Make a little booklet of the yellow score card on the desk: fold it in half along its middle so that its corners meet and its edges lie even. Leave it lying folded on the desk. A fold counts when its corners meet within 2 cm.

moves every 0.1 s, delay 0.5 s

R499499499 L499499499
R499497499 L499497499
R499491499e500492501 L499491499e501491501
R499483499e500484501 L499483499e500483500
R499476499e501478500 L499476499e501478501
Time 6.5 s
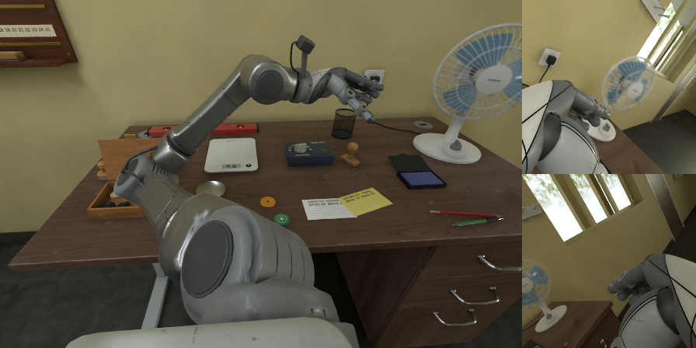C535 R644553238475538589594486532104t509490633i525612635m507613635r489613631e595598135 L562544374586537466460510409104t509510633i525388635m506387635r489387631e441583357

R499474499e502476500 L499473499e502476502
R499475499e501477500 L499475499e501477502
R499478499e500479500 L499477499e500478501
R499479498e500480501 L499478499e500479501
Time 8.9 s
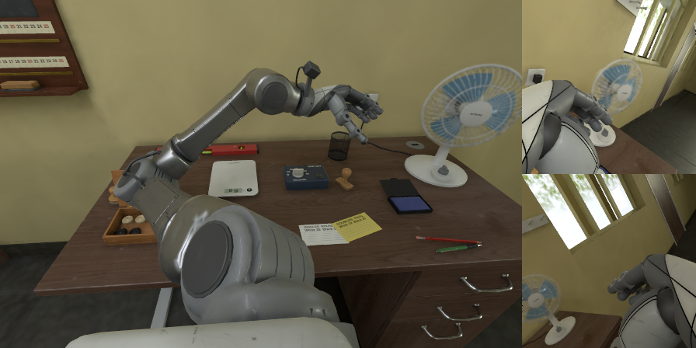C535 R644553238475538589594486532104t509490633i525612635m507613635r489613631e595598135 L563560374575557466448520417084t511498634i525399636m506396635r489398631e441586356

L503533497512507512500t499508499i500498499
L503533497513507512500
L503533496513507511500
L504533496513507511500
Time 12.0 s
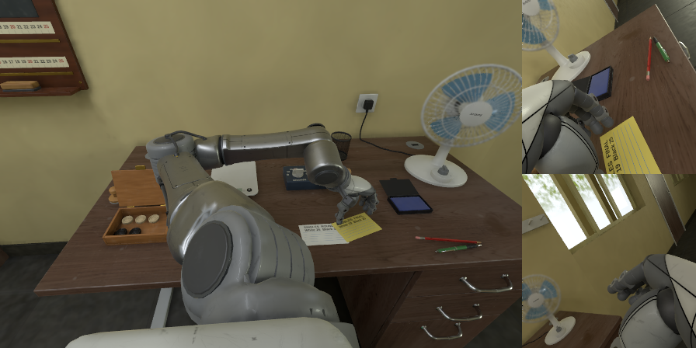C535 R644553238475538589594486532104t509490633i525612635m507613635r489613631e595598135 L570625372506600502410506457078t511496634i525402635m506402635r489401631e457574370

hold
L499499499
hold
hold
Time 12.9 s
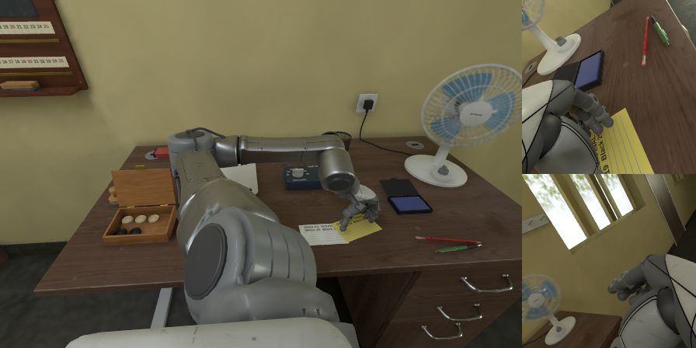C535 R644553238475538589594486532104t509490633i525612635m507613635r489613631e595598135 L573632374501600500410501456078t511496634i525402635m506402635r489401631e464574373

L503503501
L503503500
L502502500
L502502501
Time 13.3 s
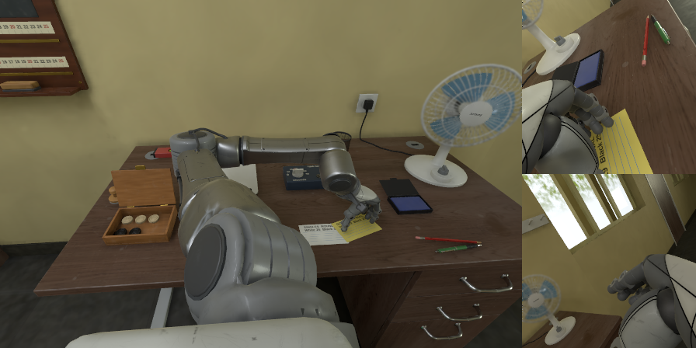C535 R644553238475538589594486532104t509490633i525612635m507613635r489613631e594598135 L575633374501600500410501456078t511496634i525402635m506402635r489401631e465575374

L503503501
L503504501
L498499499
hold
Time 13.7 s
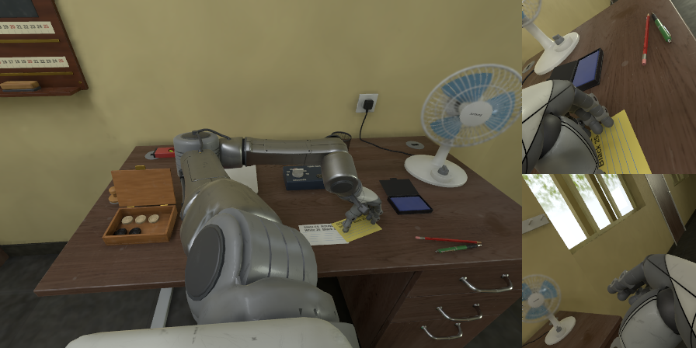C535 R644553238475538589594486532104t509490633i525612635m507613635r489613631e594598135 L576635375501600500410501456078t511496634i525402635m506402635r489401631e467576374

hold
hold
hold
hold
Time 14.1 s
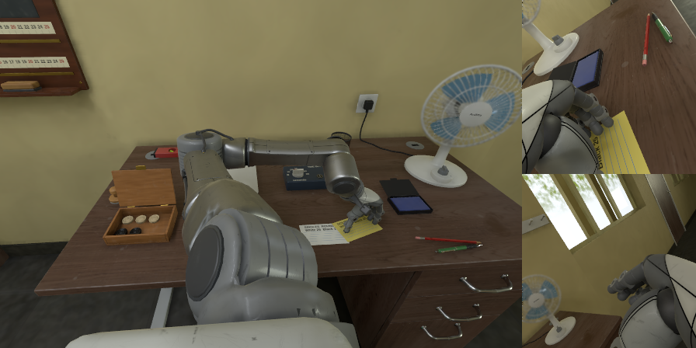C535 R644553238475538589594486532104t509490633i525612635m507613635r489613631e595598135 L578635376501600501410501456079t511498633i525402635m506403635r489401631e468576375

L499501499
L499502499t500499501
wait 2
L498502499500499500500m500500501
hold
Lm500500501
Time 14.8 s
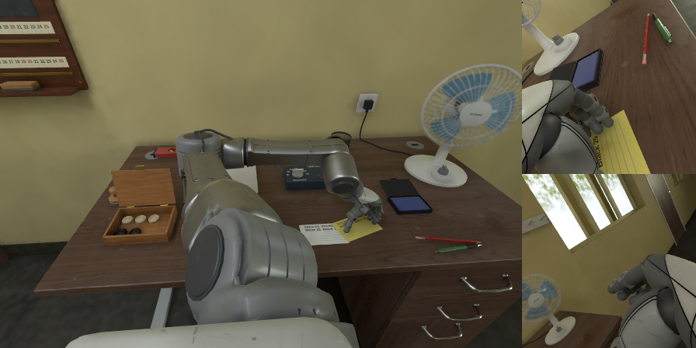C535 R644553238475538589594486532104t509490633i525612635m507613635r489613631e595598135 L577635375501600501410501456078t511496634i525402635m506402635r489401631e468576375

Lt500499500i500503500m500501500r500503500
L498503499t500494500i500505501m500503500r500506500
L497503499t500490500i500507501m500504500r500506500
L495503498t500489500i500506500m500505500r500504500
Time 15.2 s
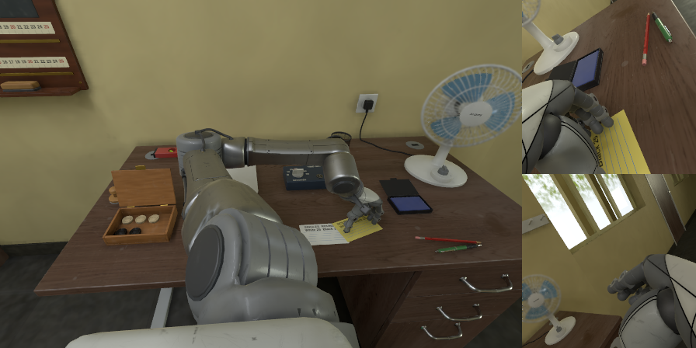C535 R644553238475538589594486532104t509490633i525612635m507613635r489613631e595598135 L577635375501600501410501455078t511496634i525402635m507401635r489401631e468576375

L494502497t500490500r500503500
L494502497t500490500i500505500m500505500r500504500
L494501497t500490499i500506499m500506499r500505500
L494499496t500490499i500506499m500506499r500506500
L494496496t500490499i500507500m500506500r500506500
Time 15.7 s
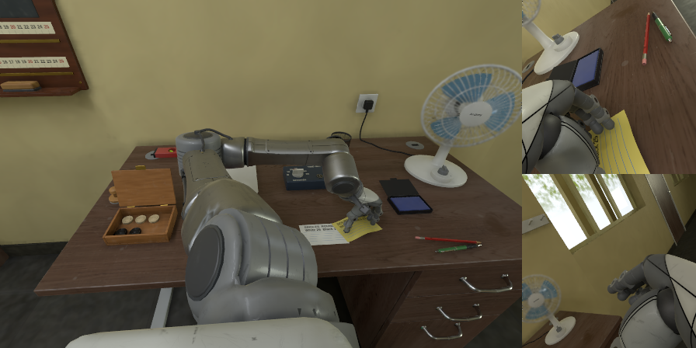C535 R644553238475538589594486532104t509490633i525612635m507613635r489613631e595598135 L577635375501600500410501455072t511493634i525407636m507403635r489407631e467575375

L493494497t500492499i500506500m500507500r500507500
L493492497t500493499i500506499m500507500r500506500
L494491497t500493499i500506499m500506500r500506500
L495491497t500494500i500506500m500505500r500505500
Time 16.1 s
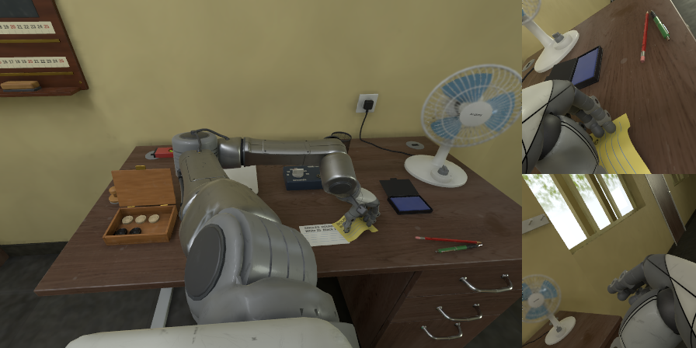C535 R644553238475538589594486532104t509490633i525612635m507613635r489613631e595598135 L574635374500600500411500455056t513484634i525415635m507410635r489412631e465575374

L497491498t500495500i500505500m500504500r500505500
L498490498500501499500t500495500i500505500m500505500r500505500
L499490500502504496500t500495499i500505500m500505500r500505500
L502490502504507492500t500495499i500505500m500505500r500505500
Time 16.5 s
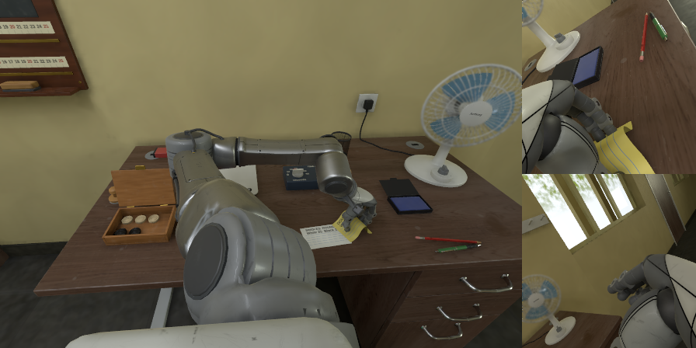C535 R644553238475538589594486532104t509490633i525612635m507613635r489613631e595598135 L571633373501600500411501455037t515474633i525422634m507418635r489420631e462574372

L508492505506505488500t500495499i499504499m500504500r500505500
L513495508507501485500t499496499i499504499m500504499r500504500
L518498510507500483500t499497499r500503500
L521499512507500483500t499498500i500502500m500503500r500502500
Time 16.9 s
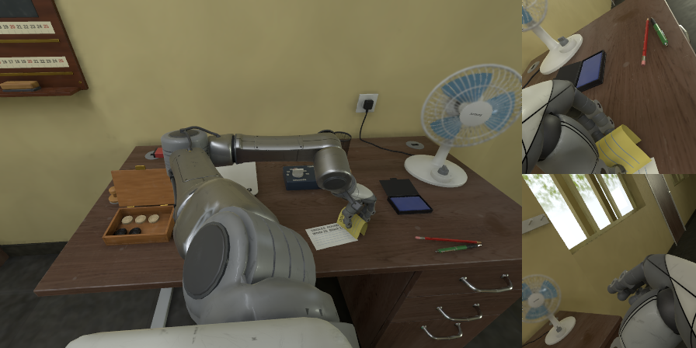C535 R644553238475538589594486532104t509490633i525612635m507613635r489613631e594598135 L571629372502600501410502457024t516467633i525429634m507424635r489427631e459573372

L521501513507500483500t499498500i500502500r500502500
L520503512508500482500t499498500m500502500r500502500
L515505509508500482500t499497500i500503500m500502500r500502500
L510507505507500483500t499497500m500502500r500502500
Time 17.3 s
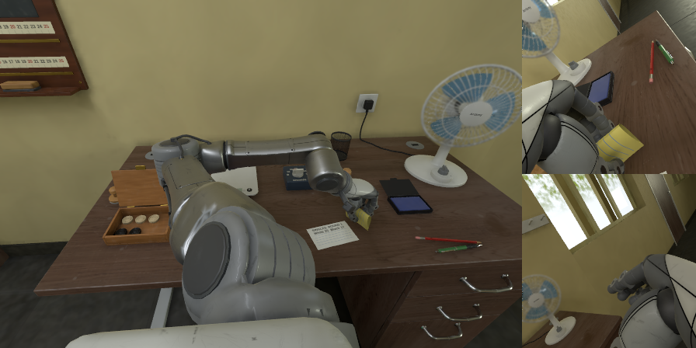C535 R644553238475538589594486532104t509490633i525612635m507613635r489613631e595598135 L576626376521597509410523463013t517462632i524435634m507430634r489433631e456582367

L503509501505500487500t499497500i500502500m500502500r500502500
L497511498504500492500t499497500i500503500m500503500r500503500
L493510497502500496500t499497499
L491508496t499497499i500503500m500503500r500503500
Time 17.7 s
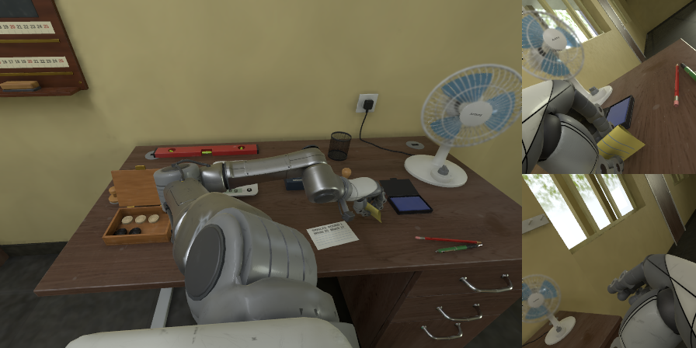C535 R644553238475538589594486532104t509490633i525612635m507613635r489613631e595598135 L586627382545587519420549467009t517460632i524437634m507433634r489435631e456597361

L490505495499500501500t499500500r500503500
L490503495499500502500t499502501i501500500
L493501496t499503501r500502500
Lt499503501
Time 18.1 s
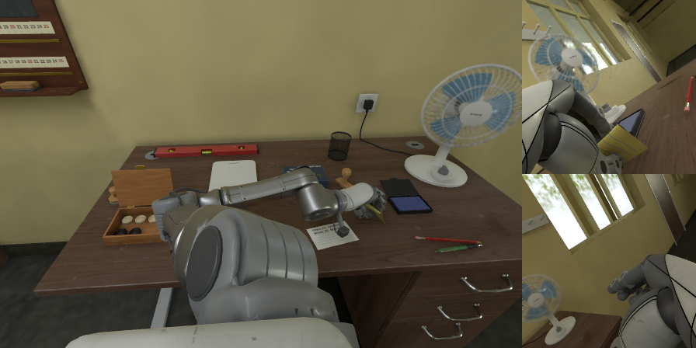C535 R644553238475538589594486532104t509490633i525612635m507613635r489613631e595598135 L588631383559577525429564471003t518457632i524440634m507436634r489438631e453607353

Lt499503501i500499501m500499501
hold
Lt499502501
Lm500501500r500501500
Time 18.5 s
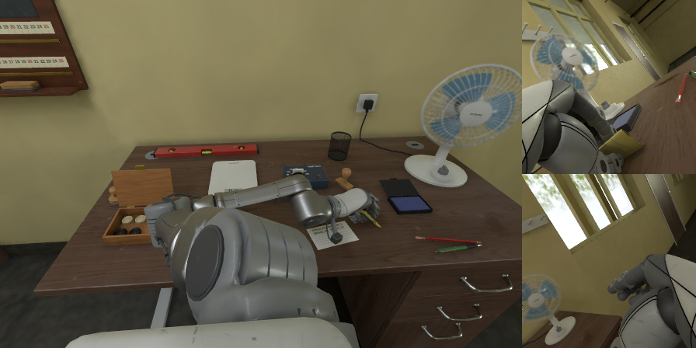C535 R644553238475538589594486532104t509490633i525612635m507613635r489613631e595598135 L584634381558578524428563470002t517457632i525441634m506438634r489442632e450606352

L499498500500500501500m500501500
L500495500t499504500i500496500m500498500r499495500
L501494500498500504500t499506500i500493500m500494500r500492499
L500496499496500508500t499506500i500492500m500493500r500492499
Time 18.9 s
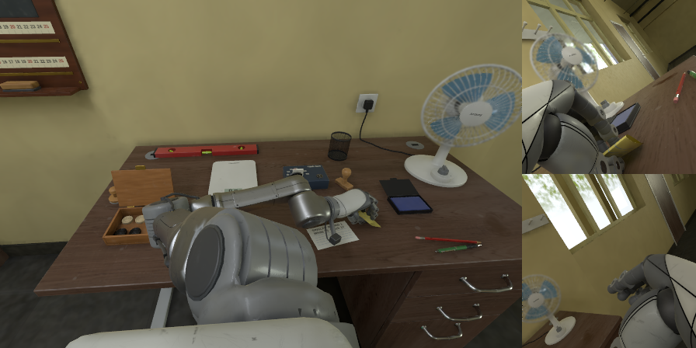C535 R644553238475538589594486532104t509490633i525612635m507613635r489613631e595598135 L584634381558578524428563470006t517460634i525440635m507437635r489442632e450606352

L500498499495500512500r500492500e510482519
L500499500495500514500
L500499500494500515500
L500499499494500515500e519466527
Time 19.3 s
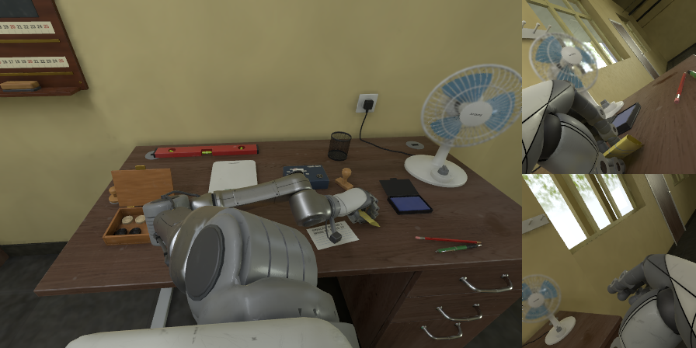C535 R644553238475538589594486532104t509490633i525612635m507613635r489613631e595598135 L584633381556580523426560469012t516464634i525436635m507435635r489438631e451604354

L500500499494500515500e521458528
L501500500494500514500e524454527
L501501500494500515500
L500502500493500516500
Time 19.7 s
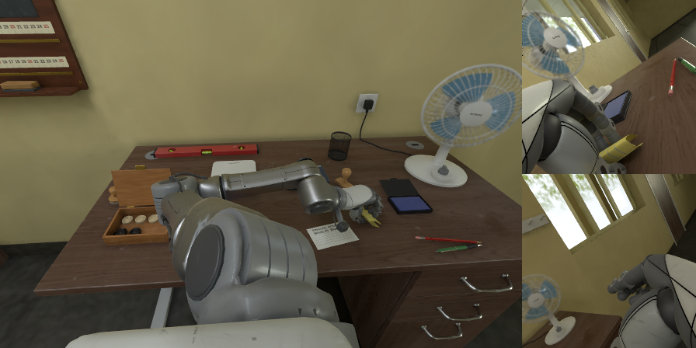C535 R644553238475538589594486532104t509490633i525612635m507613635r489613631e595598135 L583633381538591516416541465021t516467634i525431635m507430635r489431631e456594363

L500502500493500516500
L501501500494500516500
L501500500496500513500t499503501
hold
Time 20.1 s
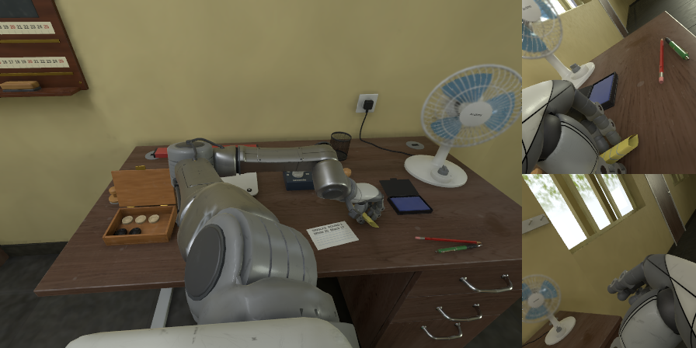C535 R644553238475538589594486532104t509490633i525612635m507613635r489613631e595598135 L583634381517598507409518462020t516467634i525431635m507430635r489430631e466576374

L498501499t500500501
Lt500499500
hold
Lt500501500i500499501r500499500
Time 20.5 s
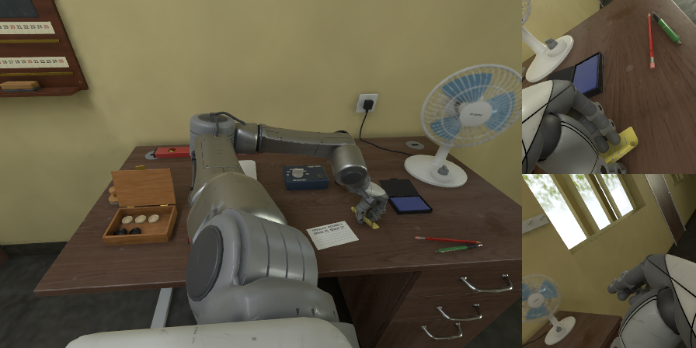C535 R644553238475538589594486532104t509490633i525612635m507613635r489613631e594598135 L583635381494600498408494462021t516468634i525431635m506430635r489430631e478564379

L498501499t499504500i500494501m500495501r500495500
L497501498t499508500i500489501m500491501r500492500
L496501498t498510499i500484500m500488500r500490500
L496501498t498510500i500481500m500485500r500490500
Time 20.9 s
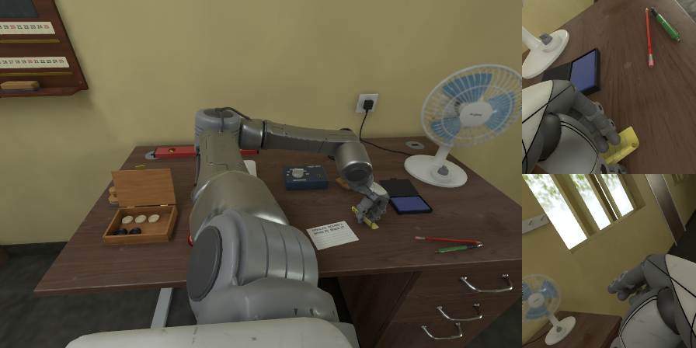C535 R644553238475538589594486532104t509490633i525612635m507613635r489613631e595598135 L583635381493600498408493462021t515468635i525431635m507430635r489430631e478564380

L495501498t498510499i500479499m500483499r500490500
L493501497500500501500t499507500i500483499m500486499r500493500
L494500497498500505500
L497498498496500509500
L500498499495500511500i501498501m500500501
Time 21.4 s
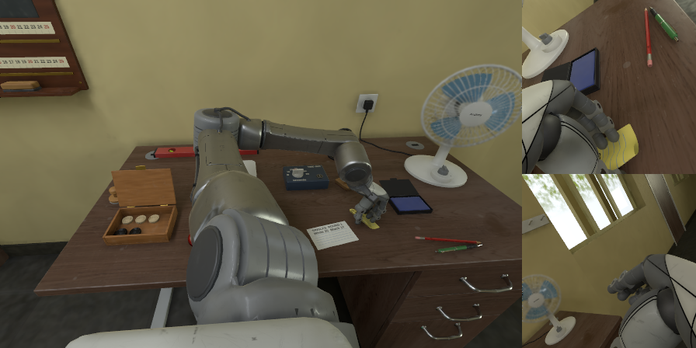C535 R644553238475538589594486532104t509490633i525612635m507613635r489613631e595598135 L582635380493600498408493462040t514477634i525421635m506421635r489420631e477564379

L501498500495500512500i501501501m500503501
L501499501495500512500i501503501m501505501
L501500500495500512500i501504501m500505501
L501500500495500513500i501506501m500505501
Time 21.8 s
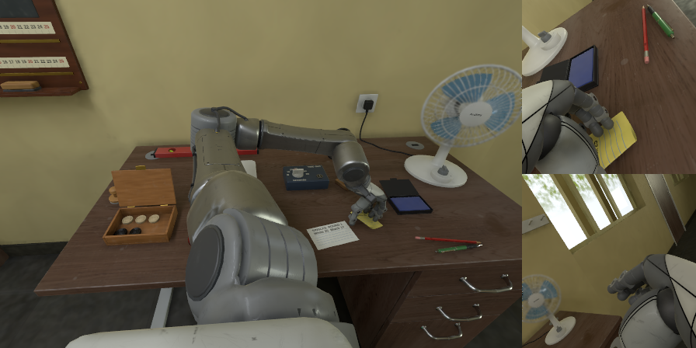C535 R644553238475538589594486532104t509490633i525612635m507613635r489613631e595598135 L580634379488599496408488462065t513486634i524404634m506405634r489412631e479561380

L500501501495500513500i501506501m500503500
L500501501495500513500i501505501m500502500
L500500501495500512500
L500500500497501508500
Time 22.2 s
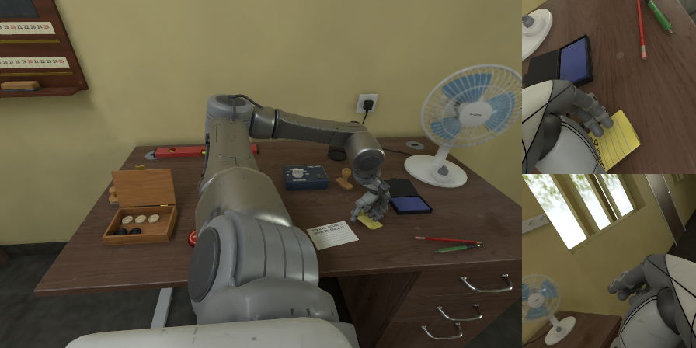C535 R644553238475538589594486532104t509490633i525612635m507613635r489613631e595598135 L580632380473596489412471463064t513486634i524404635m507408635r489412631e489555382

hold
Li500498500
L498501498500500500500i499497500
hold
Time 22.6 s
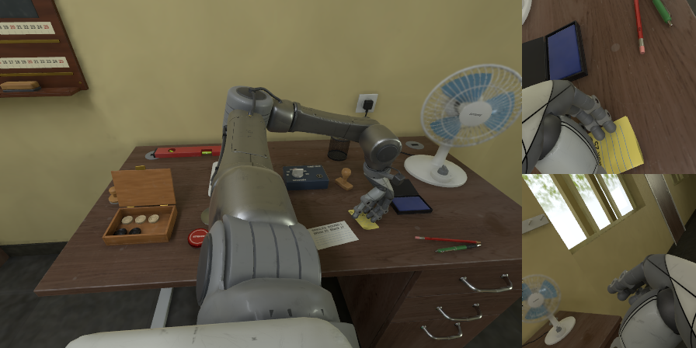C535 R644553238475538589594486532104t509490633i525612635m507613635r489613631e594598135 L581631380456588482419453466057t513486634i525414636m507412635r489412631e499554383

Lt502489500
Lt503481501
L499501499t503481501
Lt502486500
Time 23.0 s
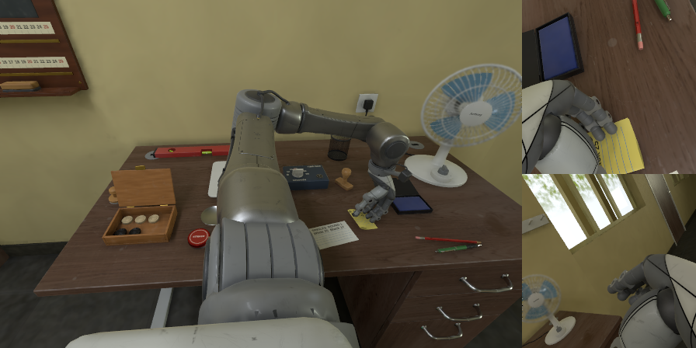C535 R643553238475538589594486532104t509490633i525612635m507613635r489613631e594598135 L581631380452586481421448467057t513486634i525414636m506412636r489412631e501555383

hold
hold
hold
hold
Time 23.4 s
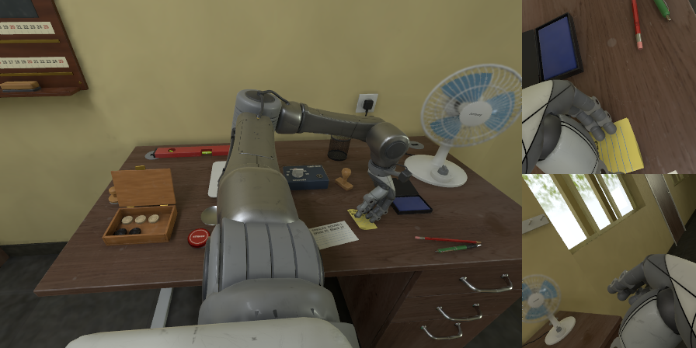C535 R643553238475538589594486532104t509490633i525612635m507613635r489613631e594598135 L581631380452585481421448467040t515469635i525414636m506412636r489412631e501555383

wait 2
L497503498503500494500
L495504497505500487500
L493504496506500485500i500496500e473493497
L493505497506500485500e472504497
L494505497506500485500
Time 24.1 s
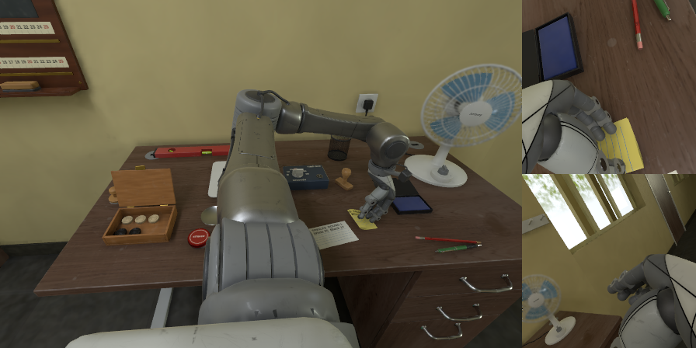C535 R643553238475538589594486532104t509490633i525612635m507613635r489613631e594598135 L581631380452585481421448467033t516462635i525414636m506412636r489412631e501555383

L495506497507500485500
L495506497507500485500
L495506498506500485500
L495505498506500485500
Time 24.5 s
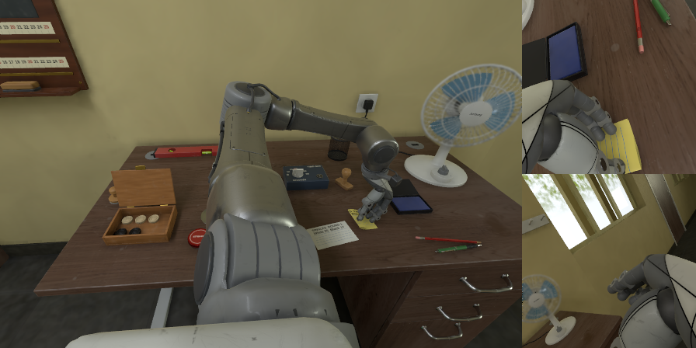C535 R643553238475538589594486532104t509490633i525612635m507613635r489613631e595598135 L580632379467594487414465464032t516462635i524415635m506413635r489412631e490551382

L496505498506500486500
L498503498504500491500
Lt500499499
Lt500498498
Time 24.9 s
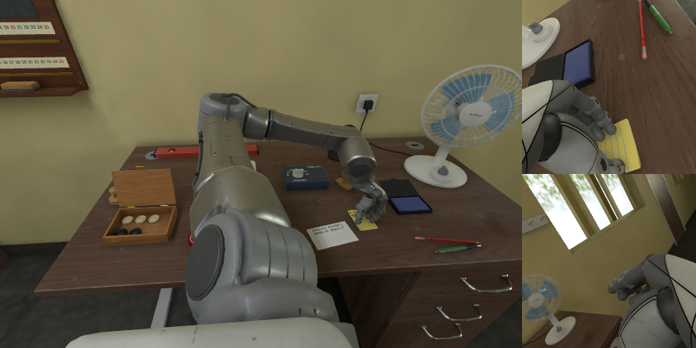C535 R644553238475538589594486532104t509490633i525612635m507613635r489613631e595598135 L579635379489599497408489462032t516462635i524415635m506413635r489412631e476559379

hold
Lt501495498
L499502500t502492497
L499500500t497521501i500509500m500508500r500508500
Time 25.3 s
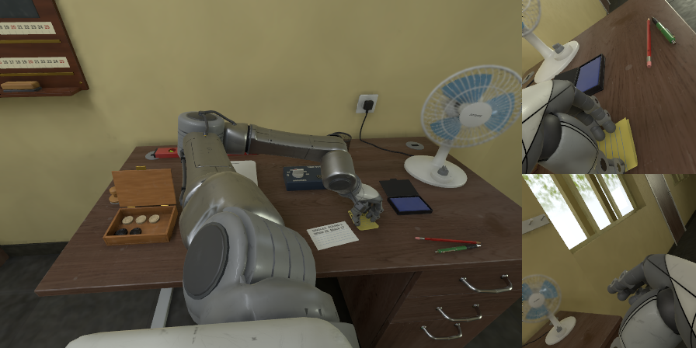C535 R644553238475538589594486532104t509490633i525612635m507613635r489613631e595598135 L579635379505600503408506462034t516462635i525411636m506412636r489412631e469565377

L499497499t495527502
L499495499t495529502m500507500
L499494499t497519501m500502500
L499492499t499505500i500501500r500501500
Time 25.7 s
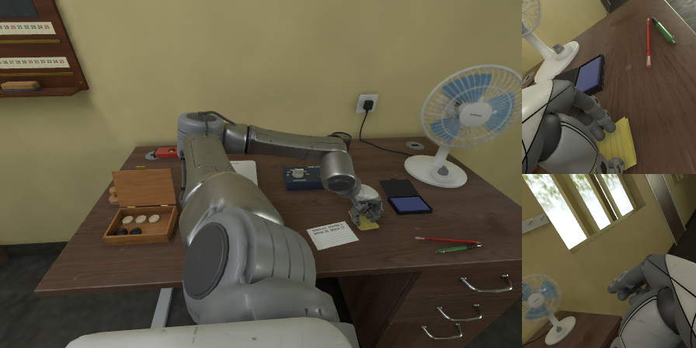C535 R644553238475538589594486532104t509490633i525612635m507613635r489613631e595598135 L579636379505600503408505462032t517460632i525411636m506412636r489412631e469565377

L499490499t501488499i500504499m500502499r500504500
L500489499t502475497i499509498m500504498r500506500
L500487499t503468494i499514497m500507498
L500482500t499504501i500495501m500497501r500496500
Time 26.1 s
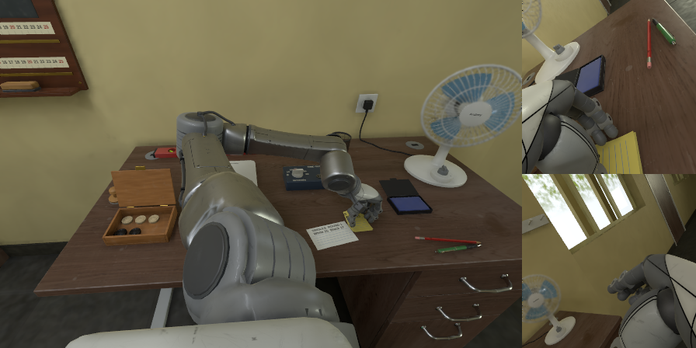C535 R644553238475538589594486532104t509490633i525612635m507613635r489613631e594598135 L579635379505600503408506461049t513486634i525420636m506421636r489420631e468565376

L499477499499500501500t498512503i501491502m500496502r500495500
L494476497497500504500m500495501r500496500
L487482494494500507500t499504500
L484491492492500508500i500499500
